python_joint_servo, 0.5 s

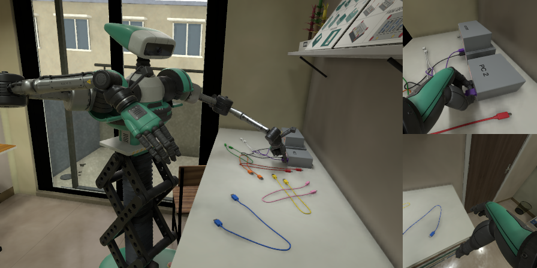R joints 68 106 -51 127 94 -54 57, 412 -337 322, 16 45 -88, 94 -34 0, 96, tips 15 -12 123, 21 106 124, 4 106 125, -13 107 122, -28 104 102. L joints 55 57 -68 72 29 -85 151, 526 553 38, 43 24 -87, 49 -87 0, 3, tips 11 -36 123, 15 -63 126, 6 -45 63, -10 -43 56, -22 -41 51. Torso joints 341. Base. Camera 851 -860 568, -50 81 -29, 84 54 5
right.servo_j([1.181, 1.849, -0.894, 2.221, 1.638, -0.942, 0.989])
right.gripper.move(0.096)
right.move_thumb(0.015, -0.012, 0.123)
right.move_index(0.021, 0.106, 0.124)
right.move_middle(0.004, 0.106, 0.125)
right.move_ring(-0.013, 0.107, 0.122)
right.move_little(-0.028, 0.104, 0.102)
left.servo_j([0.964, 1.000, -1.194, 1.254, 0.509, -1.492, 2.635])
left.gripper.move(0.003)
left.move_thumb(0.011, -0.036, 0.123)
left.move_index(0.015, -0.063, 0.126)
left.move_middle(0.006, -0.045, 0.063)
left.move_ring(-0.010, -0.043, 0.056)
left.move_little(-0.022, -0.041, 0.051)
torso.move(0.341)
base.move(0.000, 0.000, 0.000)

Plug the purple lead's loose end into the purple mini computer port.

right.servo_j([1.177, 1.830, -0.887, 2.214, 1.625, -0.953, 0.998])
left.servo_j([0.972, 0.971, -1.194, 1.202, 0.502, -1.466, 2.625])
left.gripper.move(0.000)
left.move_thumb(0.019, -0.063, 0.112)
left.move_index(0.022, -0.033, 0.112)
left.move_ring(-0.010, -0.043, 0.055)
left.move_little(-0.022, -0.041, 0.050)
